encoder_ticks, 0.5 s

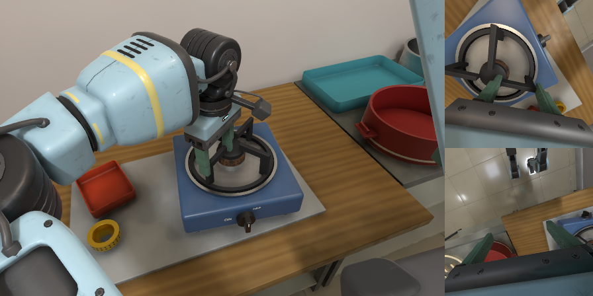R joints 151 38 -80 123 -55 100 -90, 340 -134 1070, 0 0 -100, 0 100 0, 110. L joints 142 39 -101 97 -75 90 -81, 534 202 955, 0 0 -100, -68 73 0, 68. Torso joints 336. Base. Camera 147 273 1351, 71 -15 -69, -24 -97 -3
3770,2481,1139,3450,1426,3180,1028,110,3660,2496,895,3148,1198,3068,1121,68,336,0,0,2048

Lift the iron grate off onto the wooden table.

3770,2482,1139,3451,1427,3180,1029,110,3699,2463,932,3101,1240,3132,1102,58,336,0,0,2048
